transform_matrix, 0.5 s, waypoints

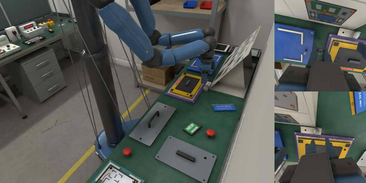R 500 66 874, 0 0 -100, -4 -100 0, 32. L 502 206 874, 0 0 -100, -34 -94 0, 20. Base. Camera 400 -912 1537, -24 75 -61, 97 24 -9
right matrix: 0.999 -0.044 -0.003 0.500 -0.044 -0.999 0.001 0.066 -0.003 -0.001 -1.000 0.874; gripper: 0.032
left matrix: 0.941 -0.338 0.003 0.502 -0.338 -0.941 0.001 0.206 0.002 -0.002 -1.000 0.874; gripper: 0.020
base: 0.000 0.000 0.000

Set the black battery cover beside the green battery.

right matrix: 0.627 0.779 -0.002 0.425 0.779 -0.627 0.001 0.042 0.000 -0.002 -1.000 0.874
left matrix: 0.941 -0.338 0.003 0.528 -0.338 -0.941 0.001 0.140 0.003 -0.002 -1.000 0.871; gripper: 0.010
